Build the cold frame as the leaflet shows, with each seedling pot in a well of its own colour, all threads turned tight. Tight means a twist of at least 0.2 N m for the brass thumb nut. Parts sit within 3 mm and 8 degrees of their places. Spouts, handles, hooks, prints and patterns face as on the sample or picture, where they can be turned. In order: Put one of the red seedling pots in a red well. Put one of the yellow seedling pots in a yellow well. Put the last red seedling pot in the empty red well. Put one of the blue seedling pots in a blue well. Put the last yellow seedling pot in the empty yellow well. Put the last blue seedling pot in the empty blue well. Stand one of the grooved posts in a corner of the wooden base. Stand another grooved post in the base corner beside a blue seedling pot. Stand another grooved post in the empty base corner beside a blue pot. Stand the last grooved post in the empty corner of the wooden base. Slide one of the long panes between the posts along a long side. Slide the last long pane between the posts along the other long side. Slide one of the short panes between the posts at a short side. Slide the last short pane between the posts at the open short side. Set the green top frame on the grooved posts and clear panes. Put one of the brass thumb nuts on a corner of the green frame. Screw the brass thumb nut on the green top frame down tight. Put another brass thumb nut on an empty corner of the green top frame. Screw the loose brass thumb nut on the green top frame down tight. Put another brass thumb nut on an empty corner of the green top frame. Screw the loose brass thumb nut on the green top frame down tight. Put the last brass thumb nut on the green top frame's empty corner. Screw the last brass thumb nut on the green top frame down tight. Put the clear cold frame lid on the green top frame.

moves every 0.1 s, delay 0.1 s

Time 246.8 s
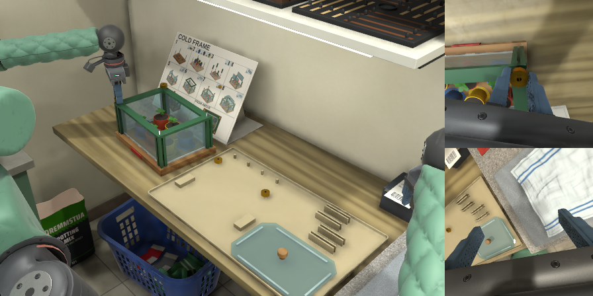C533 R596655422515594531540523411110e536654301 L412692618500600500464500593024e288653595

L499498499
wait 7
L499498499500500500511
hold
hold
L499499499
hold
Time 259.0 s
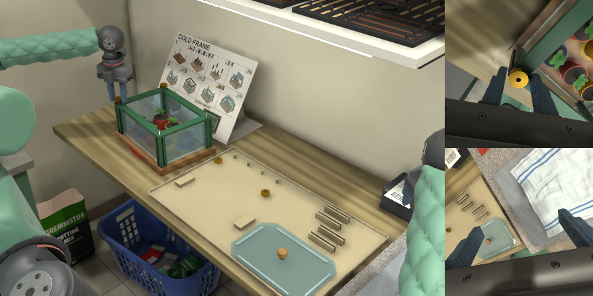C533 R596655421515594531540523411110e535654301 L411693617500600500598500481035e288652595

L499499500500443500500
L499498499500443500500
L499499499500443500500e505497502
L499499499501443500500
L499498499501444500500
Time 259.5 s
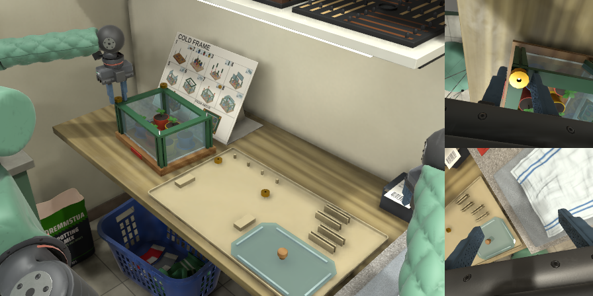C533 R596655422515594531540523411110e536654301 L411693618500600500566500575035e287651595

L499499499500450500500e503495501
L499499500500470500500
L499498500500489500500
hold
hold
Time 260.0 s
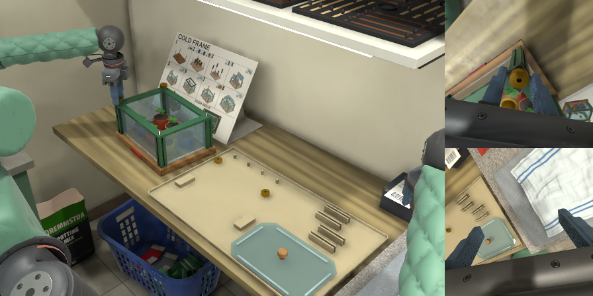C533 R596655421515594531540523411110e536654301 L411693618500600500515500599035e287650594

L499499499500501500465
hold
hold
hold
L499499499500507499500
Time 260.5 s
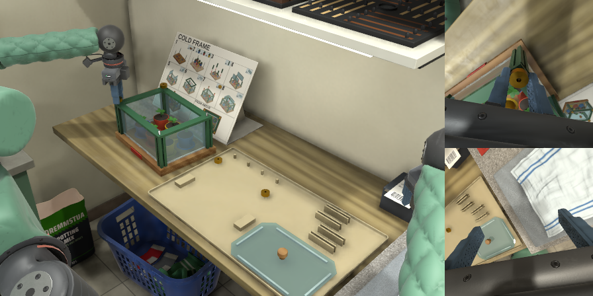C533 R596655422515594531540523411110e536654301 L411693618500600500517500599026e287650594

L499499499500527499500
L499499499500546500500
L499499499500556500500
L499499499500557500500e505497502
L499499499500556500500
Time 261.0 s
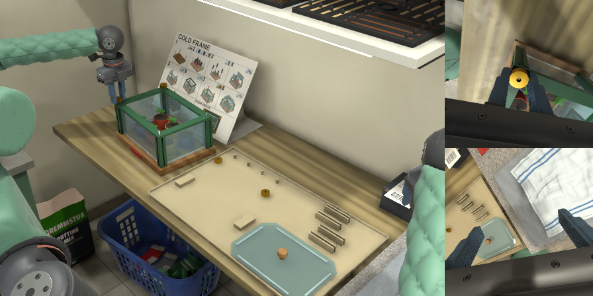C533 R596655422515594531540523411110e536654301 L411693618500600500580500561026e287651594

L499499499500557500500
L499499499500556500500e504498502
L499499499500556500500
L499499499500558500500
L499499499500557500500e504498502
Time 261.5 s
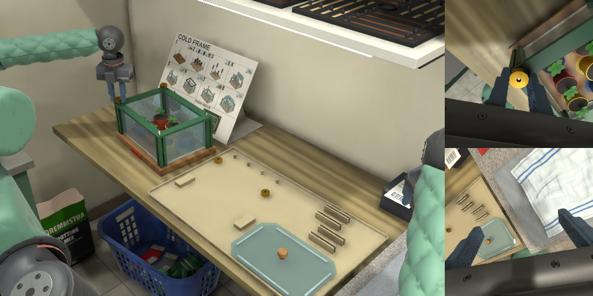C533 R596655421515594531540523411110e536654301 L411693618500600500593500463025e287652595

L499499499500557500500
L499499499500556500500
L499499499499556500500e504498502
L499499499499557500500
L499499499500556500500
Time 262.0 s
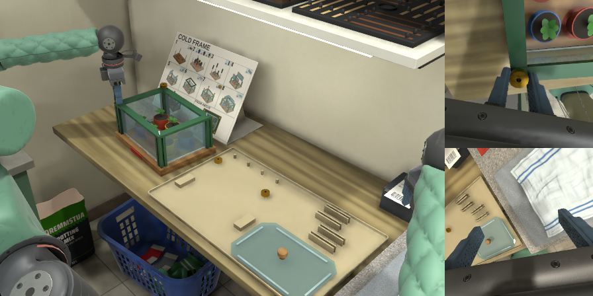C533 R596655421515594531540523411110e535654301 L411693618500600500516500401025e287652595

L499499499500557500500e504498502
L499499499500557500500
L499499499500556500500
L499499499500556500500e505498502
L499499499500557500500
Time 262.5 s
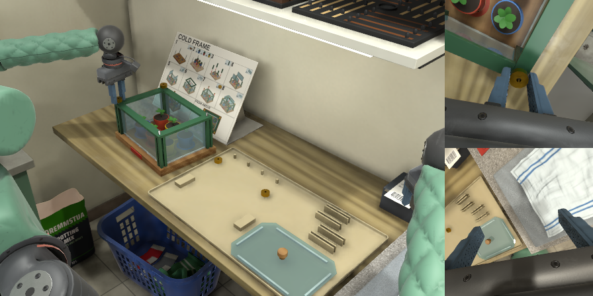C533 R596655422515594531540523411110e535654301 L411693618500600500424500435025e287652595

L499499499500557500500
L499499499499557500500e504498502
L499499499499557500500
L499499499500557500500
L499499499500556500500e504498502
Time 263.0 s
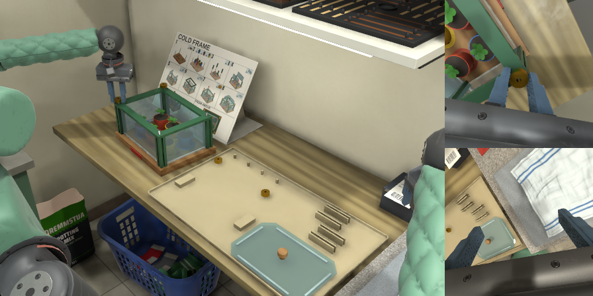C533 R596655422515594531540523411110e536654301 L411693618500600500405500532025e288653595

L499499499500557500500
L499499499500558500500
L499499499500549500500
L499499499500530500500
L499499499500510500500
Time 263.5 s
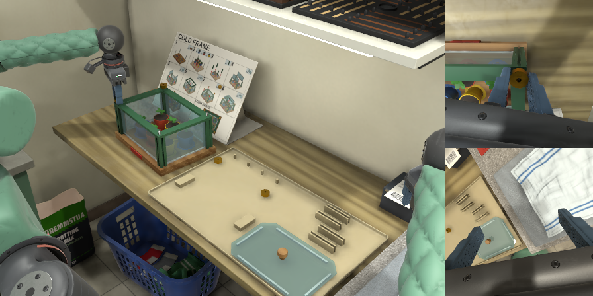C533 R596655422515594531540523411110e536654301 L411693618500600500463500593025e288654595

hold
hold
L499499499500500500510
L499499499500500500509
hold
hold
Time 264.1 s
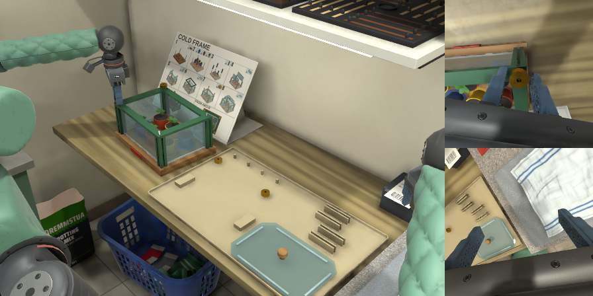C533 R596655421515594531540523411110e536654301 L411693617500600500465500594034e288654595

L499499500500493500500e503493501
L499499500500472500500
L499498500500453500500
L499499499500446500500
L499498500500443500500
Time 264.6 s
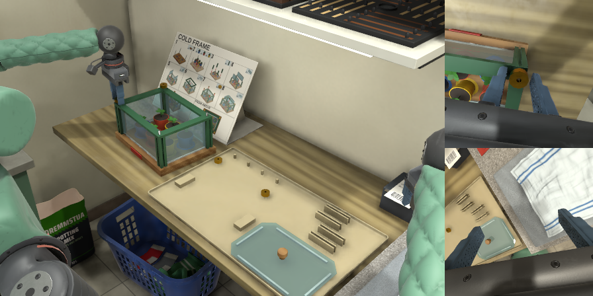C533 R596655421515594531540523411110e536654301 L411693618500600500427500569034e288653595

L499499500500442500500e505497502
L499499499500443500500
L499498499500444500500e503494501
L499499499500444500500
L499498500500444500500
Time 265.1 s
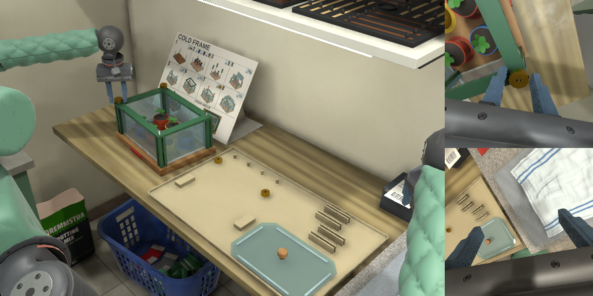C533 R596655422515594531540523411110e536654301 L411693618500600500404500472034e287652595

L499499499500443500500
L499499500500443500500e505497502
L499499500500443500500
L499498499500444500500
L499499499500444500500e506495502
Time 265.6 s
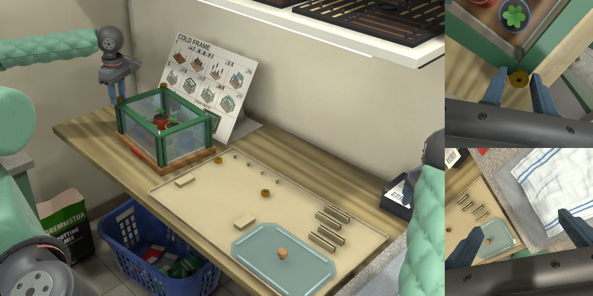C533 R596655421515594531540523411110e536654301 L411693618500600500484500401034e287653595

L499499499500443500500
L499498500500443500500
L499499500500444500500
L499499500500443500500e506495502
L499499499500443500500
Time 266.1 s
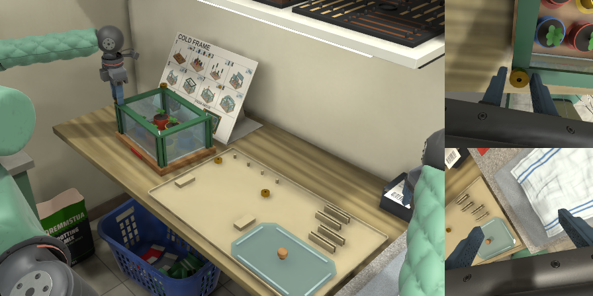C533 R596655421515594531540523411110e535654301 L411693618500600500576500435034e287652595

L499498499500443500500
L499499499500443500500e505496502
L499499500500444500500
L499498499500444500500
L499499499500443500500
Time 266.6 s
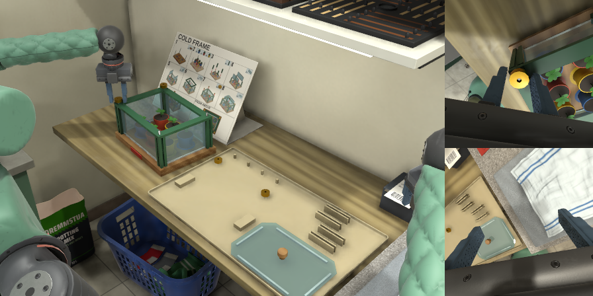C533 R596655421515594531540523411110e535654301 L411693618500600500598500522034e287651595

L500499499500443500500e503494501
L499499500500444500500
L499498500501443500500
L499499499500451500500
L499499499500471499500
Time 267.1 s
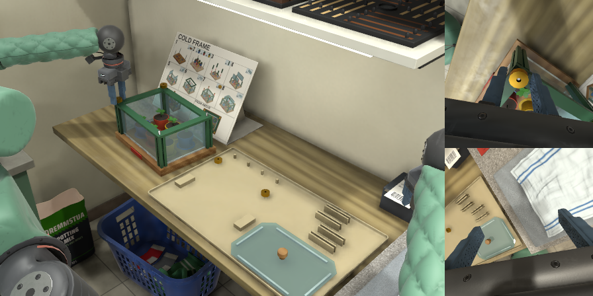C533 R596655421515594531540523411110e536655301 L411693618500600500532500595034e287651594

hold
L499499500
hold
L499499500500500500465
L499499499
hold
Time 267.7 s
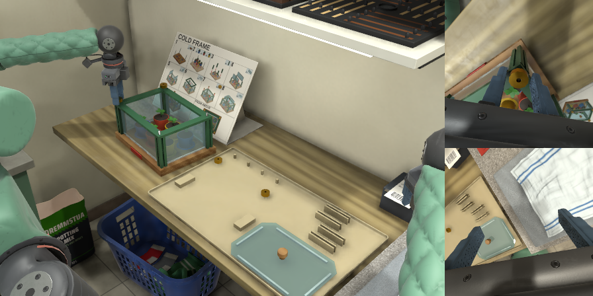C533 R596655421515594531540523411110e536655301 L411693618500600500516500599031e287652594

hold
L499498499500507500500
L499498499500528500500e505495502
L499498499500547500500
L499498499500555500500
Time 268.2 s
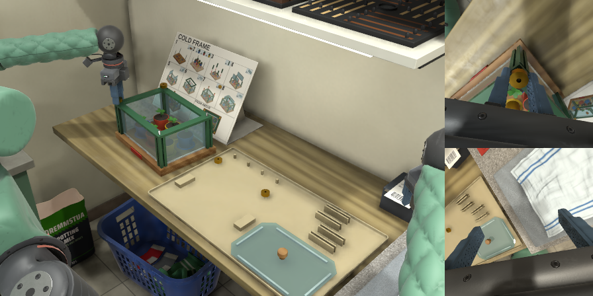C533 R596655422515594531540523411110e535654301 L411693618500600500540500592025e287651594

L499498499500557500500e505497502
L499498499500557500500
L499498499500557500500
L499498499500557500500
L499498499500556500500e504497502
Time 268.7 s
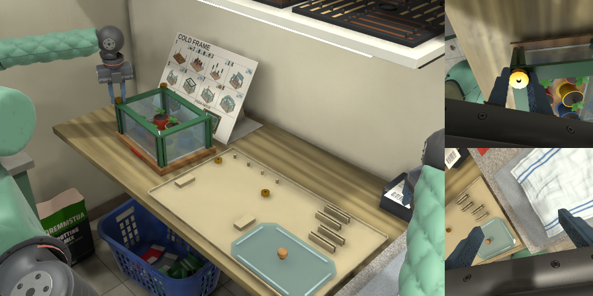C533 R596655422515594531540523411110e536654301 L411693618500600500599500513025e287652595

L499498499500556500500
L499498499500556500500
L499498499500557499500e505499502
L499498499500557499500
L499498499500557500500
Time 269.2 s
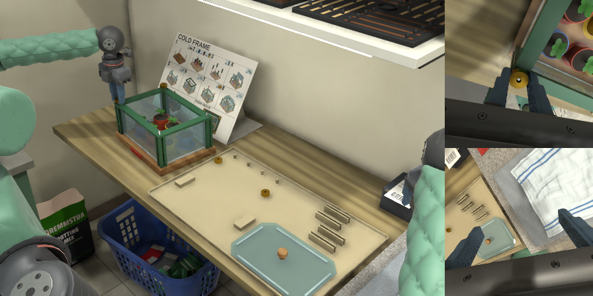C533 R596655422515594531540523411110e535654301 L411693618500600500562500422025e287652594

L499498499500556500500e505496502
L499498499500556500500
L499498499500557500500
L499498499500556500500
L499498499500557500500e505497502
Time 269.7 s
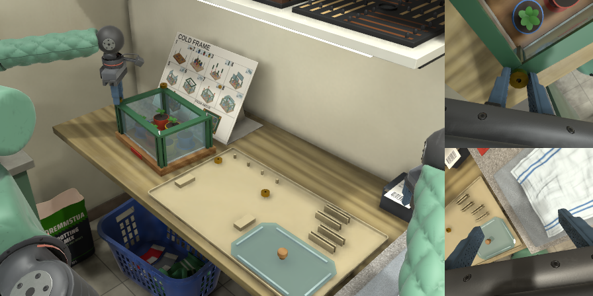C533 R596655422515594531540523411110e535654301 L411693618500600500465500406025e287653595

L499498500500556500500
L499499500500558500500
L499498500500557500500e504498502
L499498500500556500500
L499498500500556500500
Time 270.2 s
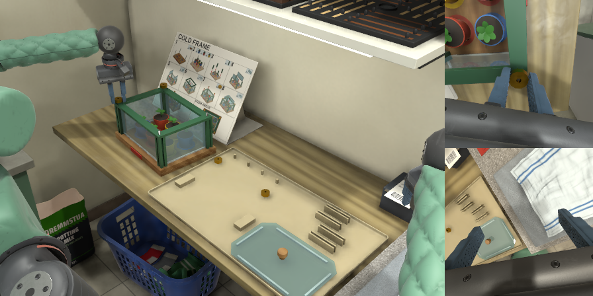C533 R596655421515594531540523411110e536654301 L411693618500600500402500481025e287653595

L499498500500557500500e505497502
L499499500500557500500
L499499500500556500500
L499498500500556500500
L499498500500551499500e505498502
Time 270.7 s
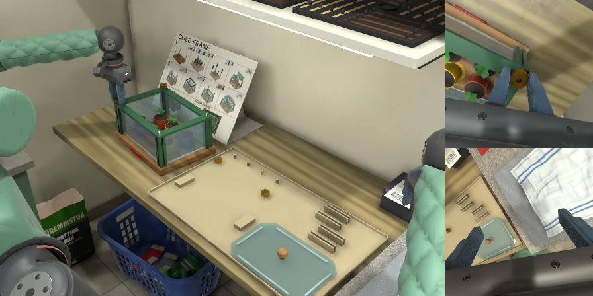C533 R596655421515594531540523411110e536655301 L411693618500600500434500575025e288654595

L499498500500529499500
hold
L499498499500501500500
hold
L499498499500500500510
hold
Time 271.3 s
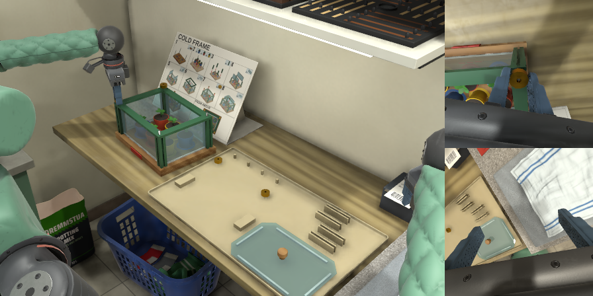C533 R596655422515594531540523411110e536654301 L411693618500600500464500593025e287653595

hold
hold
L499499500500494500500
L499499500500474500500
L499499500500455500500
